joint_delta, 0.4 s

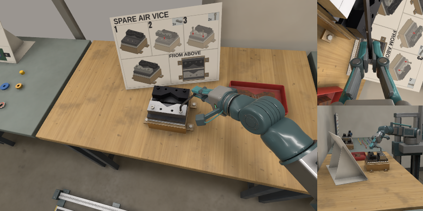R joints 45 97 69 69 8 -37 80, 626 -541 141, 67 -55 -50, 39 -30 87, 4. Torso joints 549. Base. Camera 610 -182 638, 23 -48 -84, -96 -24 -12

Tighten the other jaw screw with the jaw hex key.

R473501493493343496691496 B500500500
